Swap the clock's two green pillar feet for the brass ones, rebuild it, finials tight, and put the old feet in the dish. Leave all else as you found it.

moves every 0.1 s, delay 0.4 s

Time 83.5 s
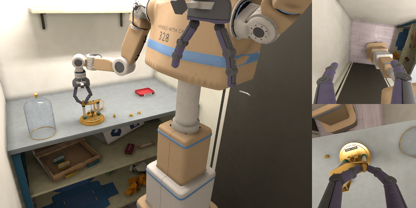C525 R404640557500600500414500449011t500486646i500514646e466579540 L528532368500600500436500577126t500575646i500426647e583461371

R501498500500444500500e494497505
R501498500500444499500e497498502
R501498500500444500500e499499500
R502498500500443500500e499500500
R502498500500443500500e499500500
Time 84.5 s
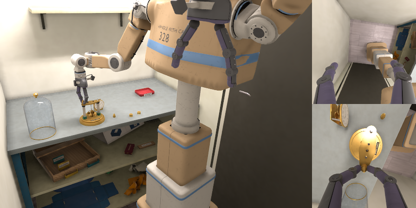C525 R404640557500600500584500445011t500486646i500514646e462577543 L528532368500600500436500577126t500575646i500426647e583461371

hold
hold
hold
hold
R502497500
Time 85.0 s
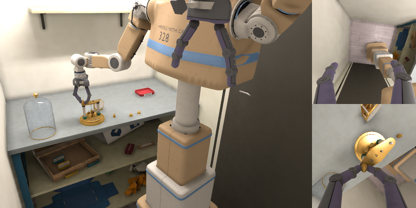C525 R404640557500600500598500483011t500486646i500513646e462577543 L528532368500600500436500577126t500575646i500426647e583461371

hold
hold
Rt500512495i500482492
Rt500504499i500494498
Rt500499500i500501500
Rt500497500i500503500
R502498500t500496500i500505500
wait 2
Ri500502500
R501498500500501500500t500499500
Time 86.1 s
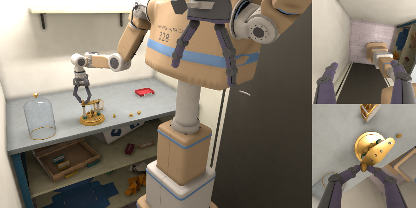C525 R405640557500600500598500482016t500483646i500515647e462577543 L528532368500600500436500577126t500575646i500426647e583461371

R501496500500507500500
R501493500500517501500
R501494500500534500500
R502497499500549500500
R502498500500556500500
R502499500500557500500
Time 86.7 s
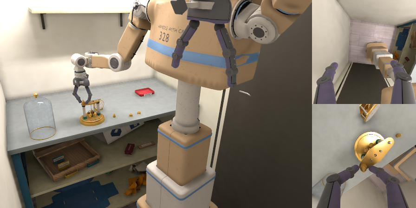C525 R405639557500600500597500476024t500480646i500520647e462577541 L528532368500600500436500577126t500575646i500426647e583461371

R501499500501557500500
R501498500501556500500
R501498500500557500500
R502499500500559500500
R501499500500558500500
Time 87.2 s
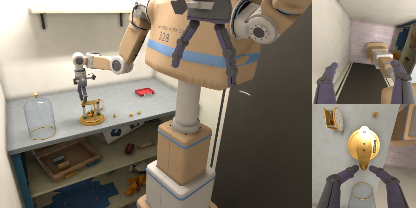C525 R405638557500600500541500409024t500480646i500520647e466580538 L528532368500600500436500577126t500575646i500426647e583461371

R501498501500557500500
R501498501500557500500
R501499500501558500500
R501499500501557500500
R501498500500558500500
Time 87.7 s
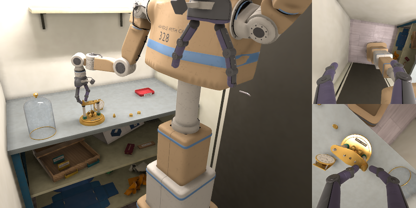C525 R405638557500600500443500418024t500480646i500520647e469581537 L528532368500600500436500577126t500575646i500426647e583461371

R501498500500558500500
R501498500500558500500
R501499501500558500500
R502499501500559500500
R502499500500558500500
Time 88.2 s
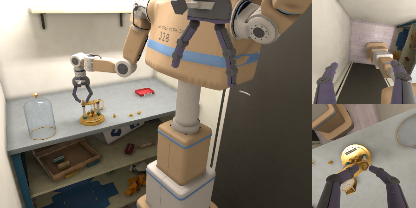C525 R405638557500600500400500507024t500480646i500520647e470581538 L528532368500600500436500577126t500575646i500426647e583461371

R501498500500557499500
R501498500500558499500
R501498500501557500500
R501499500501557500500
R501498500500557500500
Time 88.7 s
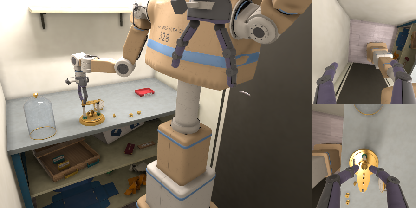C525 R405638557500600499456500590024t500480646i500520647e468580539 L528532368500600500436500577126t500575646i500426647e583461371

R501498500500557500500
R501499500500557499500
R501499500500558499500e490496500
R501498500500558500500e495498500
R501498501500558500500e499500500
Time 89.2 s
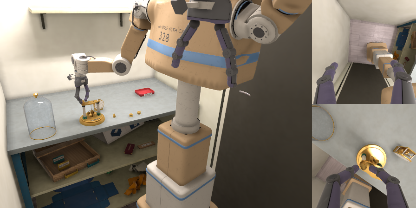C525 R405638557499600500555501583024t500480646i500520647e464578540 L528532368500600500436500577126t500575646i500426647e583461371

R501499500500556500500e499500499
R502501500500542499500
R501503500500527500500
R501502500500513500500
hold
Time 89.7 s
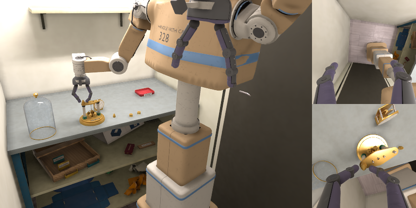C525 R405638557500600500600500495024t500480646i500520647e462577540 L528532368500600500436500577126t500575646i500426647e583461371

hold
hold
R501498500500500500500t500506500i500495500
hold
Rt500506500i500495500
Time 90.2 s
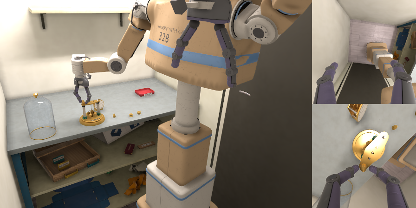C525 R405640557500600500592500461024t500480646i500520647e460577538 L528532368500600500436500577126t500575646i500426647e583461371

Rt500500499i500495500
R502499500t500500499i500495500
Rt500505499i500497499
Rt500510497i500492496
Rt500515495i500486493
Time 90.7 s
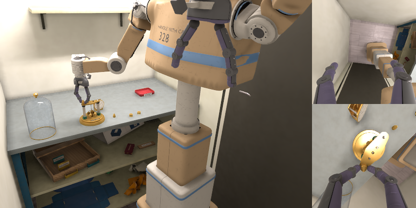C525 R405639557500600500592500461015t500483647i500514647e460577538 L528532368500600500436500577126t500575646i500426647e583461371

R501498500500488500500t500515494i500483492
R502498500500466500500
R503498500500450501500
R503498500500444501500
R502498500500443500500
R502498500500442500500
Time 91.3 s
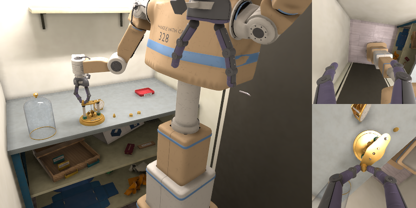C525 R405640557500600500598500481012t500485646i500513646e461577539 L528532368500600500436500577126t500575646i500426647e583461371

R502498500499443501500
R502498500499443501500
R502498500500443501500
R502498500500443501500
R502498500500444500500
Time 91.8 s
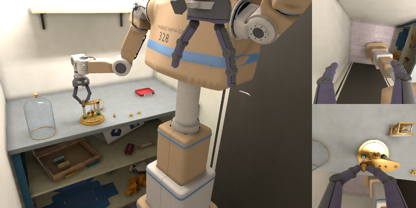C525 R405639557500600500568500573012t500485646i500513646e467580539 L528532368500600500436500577126t500575646i500426647e583461371

R501498500500443500500
R501498500500442500500
R501498500499443501500
R502498500499444501500
R502498500500443500500
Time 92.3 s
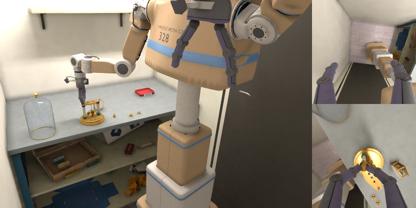C525 R404639557500600500473500596012t500485646i500513646e469581538 L528532368500600500436500577126t500575646i500426647e583461371

R501498500500444500500
R501498500500444500500
R501498500499444500500
R501498500499444500500
R501498500500443500500e492496503
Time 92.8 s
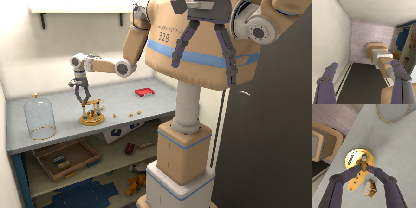C525 R405639557500600500404500527012t500486646i500514646e470581537 L528532368500600500436500577126t500575646i500426647e583461371

R501498500500444501500
R501498500499443500500
R501498500499444500500
R502498500500443500500
R502498499500444500500
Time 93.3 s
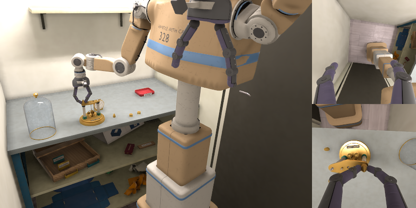C525 R405639557500600500426500433011t500486646i500514646e467580538 L528532368500600500436500577126t500575646i500426647e583461371

R502498499500444500500
R502498499500444500500e492495506
R502498499500443500500e496497503
R502498499499444500500e498499501
R502498500499443500500e500500499
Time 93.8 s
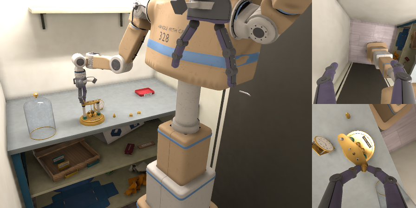C525 R405639557500600500518500402011t500486646i500514646e463578541 L528532368500600500436500577126t500575646i500426647e582461371

R503498500500444500500e500500499
R503498499500455500500
R503498499500477500500
hold
hold
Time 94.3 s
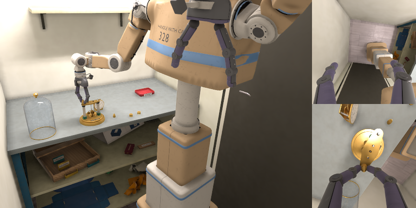C525 R405639557500600500593500463011t500485646i500513646e462577542 L528532368500600500436500577126t500575646i500426647e583461371

hold
Rt500507498i500491497
Rt500501500i500500501
R502498500t500498500i500502500
Rt500496499i500504499
Rt500495499i500506499
R502498500500500500500t500496499i500505500
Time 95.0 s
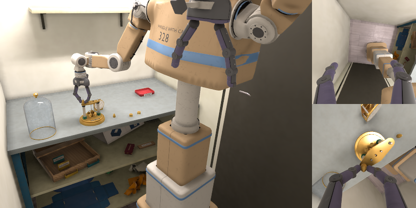C525 R405639557500600500599500483013t500484647i500514647e461577542 L528532368500600500436500577126t500575646i500426647e583461371

Rt500499500
hold
R501497500500505500500
R501495500500512500500
R501494500500525500500
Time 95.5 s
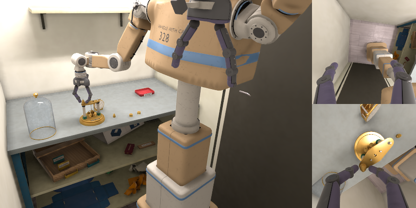C525 R405639557500600500599500483024t500478646i500519646e461577542 L528532368500600500436500577126t500575646i500426647e583461371

R501495500500542500500
R501497500501553500500
R502499500501558500500
R501499500500557500500
R501499500500558500500
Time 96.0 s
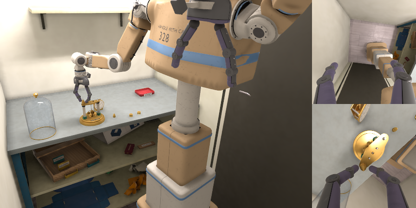C525 R405638557500600499587500451024t500479646i500520646e462578539 L528532368500600500436500577126t500575646i500426647e583461371

R501498500500558500500
R501498500501557500500
R502499500501557500500
R502499500500558500500
R501498500500557500500
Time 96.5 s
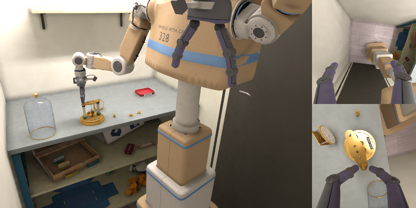C525 R405638557500600500500500400024t500479646i500520646e467580537 L528532368500600500436500577126t500575646i500426647e583461371

R501498500500557500500
R501499501501558500500
R501499500500558500500
R501499500500557500500
R501498500500557500500
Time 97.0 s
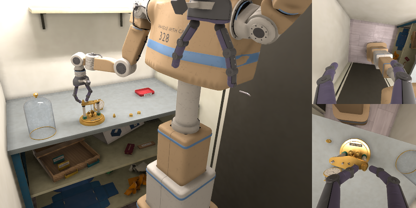C525 R405638557500600500414500448024t500479646i500520646e470581537 L528532368500600500436500577126t500575646i500426647e583461371

R501498501501558500500
R501499501501557500500
R501499500500558500500
R501499500500558500500
R501498500500558500500
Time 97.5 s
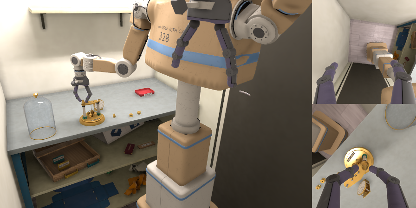C525 R405638557500600500412500547024t500479646i500520646e470581538 L528532368500600500436500577126t500575646i500426647e583461371

R501498501500557500500
R501499500500558500500
R501499500500558500500
R501498500500557500500
R501498500500557499500e484492501
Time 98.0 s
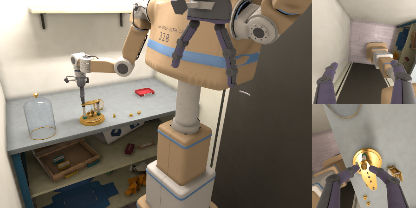C525 R405638557500600500496500600024t500479646i500520646e468580539 L528532368500600500436500577126t500575646i500426647e583461371

R501499500500558499500
R501498501500558499500e492496500
R501498500500557499500e499500501
R501498500501558500500e500500500
R502500500501550500500e499500498
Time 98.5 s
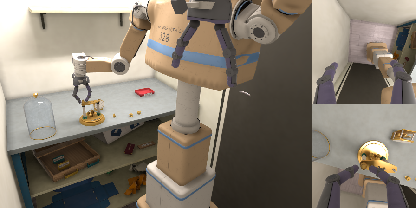C525 R405638557500600500585501553024t500479646i500520646e462577539 L528532368500600500436500577126t500575646i500426647e583461371

R502503500500536500500
R501504500500520500500
R500501500500508500500
hold
hold
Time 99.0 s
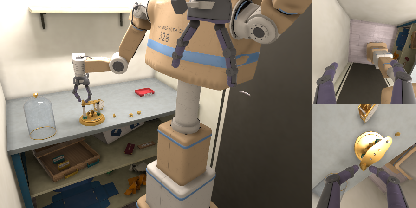C525 R405639557500600500595500468024t500479646i500520646e461577539 L528532368500600500436500577126t500575646i500426647e583461371

hold
Rt500506500i500496501
hold
Rt500506500i500495500
Rt500501500i500494500
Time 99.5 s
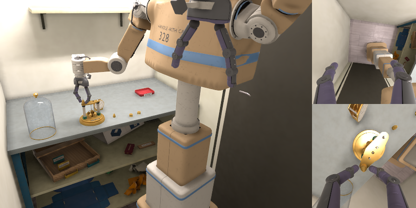C525 R405639557500600500592500461024t500479646i500520646e460577538 L528532368500600500436500577126t500575646i500426647e583461371

Ri500494499
Rt500504499i500497499
Rt500509497i500491496
Rt500514495i500485493
R502499500500488500500t500514494i500483492
R502498500500466500500t500514494i500482492
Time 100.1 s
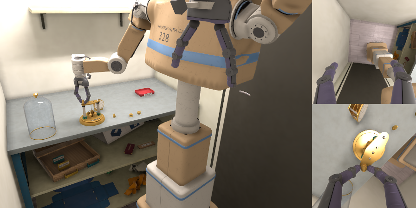C525 R405639557500600500592500461014t500484647i500514647e460577538 L528532368500600500436500577126t500575646i500426647e583461371

R502498500500449500500
R502498500500442500500
R502498500499442501500
R502498500499441501500
R502498500500441501500
R502498500500442500500
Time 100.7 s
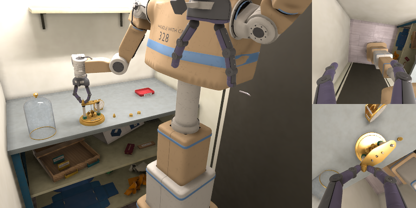C525 R405639557500600500599500511011t500486646i500513646e464579539 L528532368500600500436500577126t500575646i500426647e583461371

R502498500500442500500
R502498500500441501500
R502498500499440501500
R502498500499441500500
R502498500500442500500
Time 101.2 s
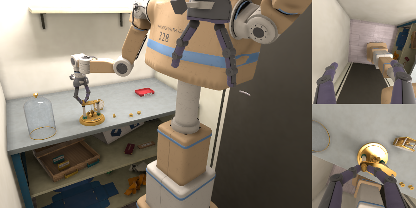C525 R404639557500600500541500591011t500486646i500513646e468580539 L528532368500600500436500577126t500575646i500426647e583461371

R502498500500441500500
R502498500500442500500
R502498500499442500500
R502498500499441500500
R502498500499442500500
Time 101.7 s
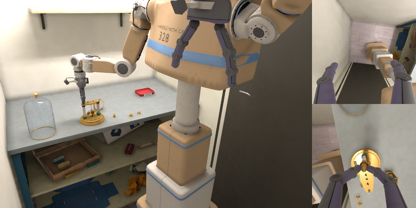C525 R404639557500600500442500581011t500486646i500514647e470581538 L528532368500600500436500577126t500575646i500426647e583461371

R502498500500442500500
R502498500500441500500
R502498500500441500500
R502498500499442500500e489496504
R501498500499443500500
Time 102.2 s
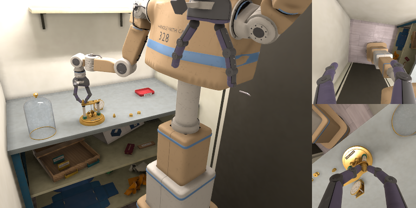C525 R405639557500600500400500491011t500486646i500514647e469581537 L528532368500600500436500577126t500575646i500426647e583461371

R501498500499443500500
R502498500500443500500
R502498500500443500500
R502498500500443500500
R502498500499442500500e495497504
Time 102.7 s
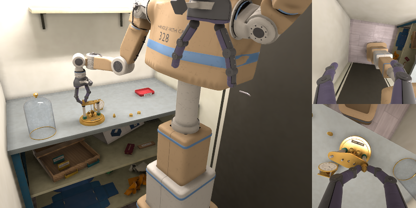C525 R405639557500600500459500409011t500486646i500514647e465579539 L528532368500600500436500577126t500575646i500426647e583461371

R502498500500442500500e499499500
R502498499500442500500e500500500
R502497500500451500500e499500500
R502496500500466500500
R502496500500476500500e499500498
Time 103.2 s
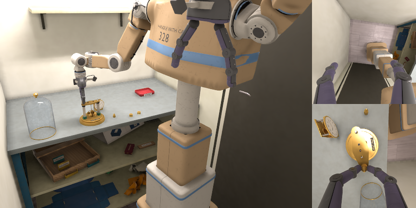C525 R405639557500600500557500418011t500486646i500514647e462577542 L528532368500600500436500577126t500575646i500426647e583461371

R502497500500480500500e501501497
R502497499500485500500
hold
hold
hold
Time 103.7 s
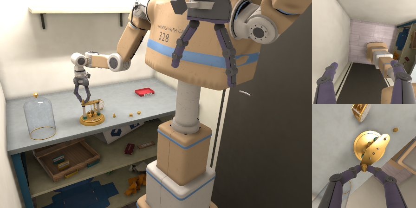C525 R405639557500600500596500473011t500486646i500514647e462577541 L528532368500600500436500577126t500575646i500426647e583461371

R501489499500502500500
R501480498500507500500e495501480
R500477494500524500500
R500481491500542500500
R498488489500551500500
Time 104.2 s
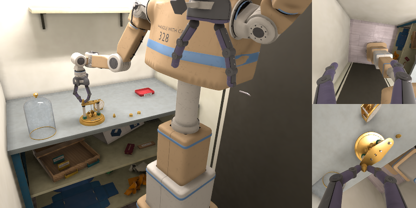C525 R405638557500600500599500483011t500486646i500514647e461577540 L528532368500600500436500577126t500575646i500426647e583461371

R498494489500553500500
R498498489501553500500
R498500489501553500500
R498502489500554500500
R498503489500554500500
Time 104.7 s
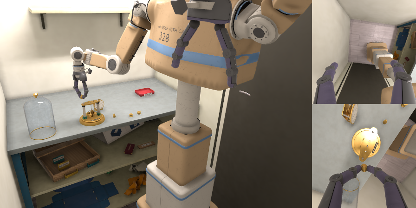C525 R404630553500600500571500429011t500486646i500514647e463578531 L528532368500600500436500577126t500575646i500426647e583461371

R498504489500554500500
R498505489500554501500
R498507489500554501500
R498510489500554500500
R498513489499553500500
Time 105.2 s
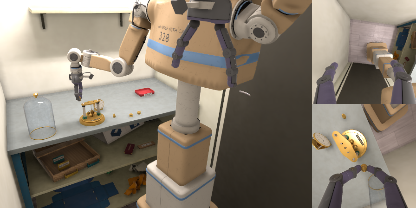C525 R403631547500600500483501402011t500486646i500514647e467580532 L528532368500600500436500577126t500575646i500426647e583461371

R498518489500553501500
R498526489500553501500
R498533490500551500500
R499542491500544500500
R499548494500534501500
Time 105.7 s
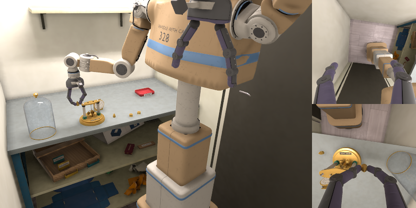C525 R401637541500600500409500458011t500486646i500514647e469581533 L528532368500600500436500577126t500575646i500426647e583461371

R500548496500521501500
R500540498500509501500
R501526499500503501500
R501513499
R502505499
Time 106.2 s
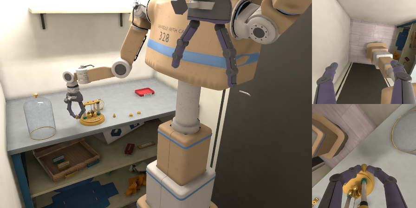C525 R400659537500600500406500533011t500486646i500514647e463579529 L528532368500600500436500577126t500575646i500426647e583461371

hold
R501498500
hold
hold
hold
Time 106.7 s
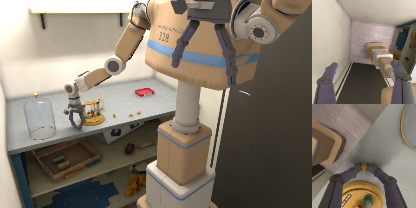C525 R400669536500600500407500538011t500486646i500514647e459576529 L528532368500600500436500577126t500575646i500426647e583461371

R500498501
hold
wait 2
Rt500506498i500490497
Rt500499500i500499500
Rt500498500i500502500
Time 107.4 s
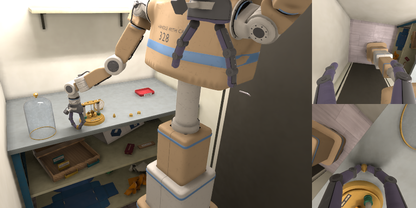C525 R400669536500600500407500537011t500486646i500514647e458576529 L528532368500600500436500577126t500575646i500426647e583461371

Rt500496500i500504500
Rt500495499i500506499
Ri500504500
Rt500498500
hold
R501494500
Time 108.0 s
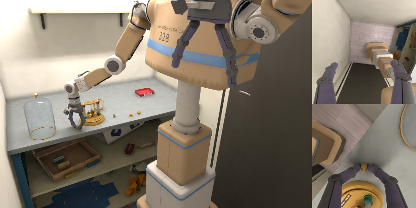C525 R400669536500600500407500538020t500481646i500518647e458576529 L528532368500600500436500577126t500575646i500426647e583461371

R501486500
R501473501
R501459501
R501449500
R502446499
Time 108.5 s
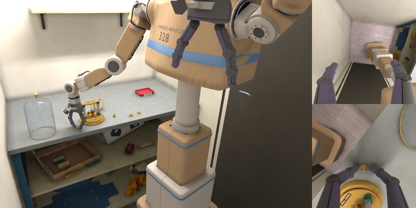C525 R400667536499600500407500538024t500479646i500520647e460577529 L528532368500600500436500577126t500575646i500426647e583461371

R501453500
R501466501
R501479501
R501490500
hold
